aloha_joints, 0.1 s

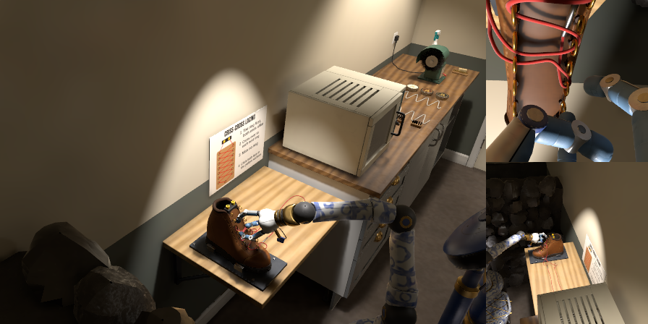R joints 67 26 94 98 -60 34 -20, 651 61 987, 83 13 -54, 12 90 41, 38, tips 0 29 102, 23 13 147, -23 13 147. Torso joints 256. Base. Camera 121 1125 2038, 38 -75 -54, -87 -48 5
[1.161, 0.459, 1.633, 1.704, -1.044, 0.589, -0.355, 0.27, 0.000, 0.029, 0.102, 0.023, 0.013, 0.147, -0.023, 0.013, 0.147, 0.256, 0.000, 0.000, 0.000]

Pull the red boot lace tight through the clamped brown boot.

[1.157, 0.527, 1.673, 1.692, -1.084, 0.626, -0.592, 0.27, 0.000, 0.028, 0.102, 0.023, 0.013, 0.147, -0.022, 0.013, 0.146, 0.256, 0.000, 0.000, 0.000]
